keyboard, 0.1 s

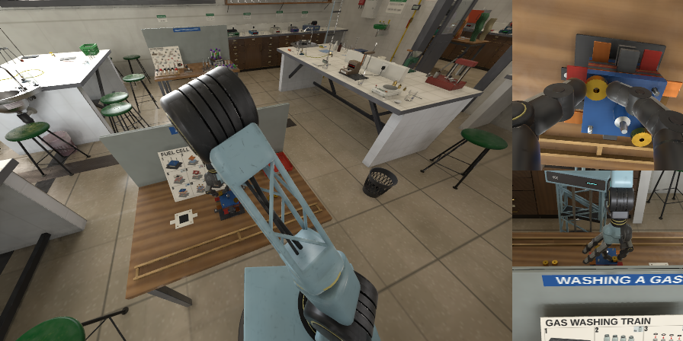R -193 750 548, 0 100 0, 91 0 42, 19, tips 0 -23 175, 30 124 158, 0 19 177, -30 122 159. Camera 1643, 0 73 69, 100 0 0

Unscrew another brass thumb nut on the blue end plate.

> a1 q11 x16 index 0 -2 1 ring 0 -2 1
